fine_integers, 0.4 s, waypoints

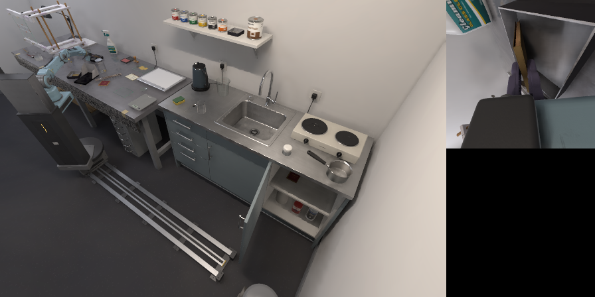R 931 -60 391, 75 -34 -57, -52 24 -82, 10. Base. Camera -1776 -1546 1558, 69 -1 -72, -3 -100 -1
93071,-6008,39061,-13056,20318,-10581,1020,0,0,0

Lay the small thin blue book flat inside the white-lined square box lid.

93072,-5997,39056,-13059,20320,-10570,2646,-2,-30,3
